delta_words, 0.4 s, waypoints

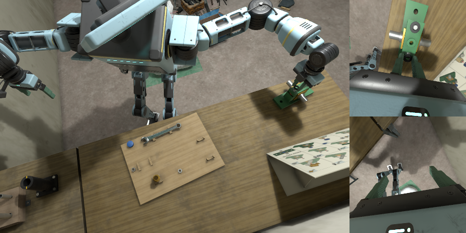R -648 725 461, 0 100 0, -99 0 16, 110. L 505 848 523, 0 100 -1, 44 -1 -90, 23. Base. Camera 973, -7 91 42, 100 8 0

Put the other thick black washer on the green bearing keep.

R right 0 L right 1 down 10 near 1 tipaway 0 close 6 B500500500
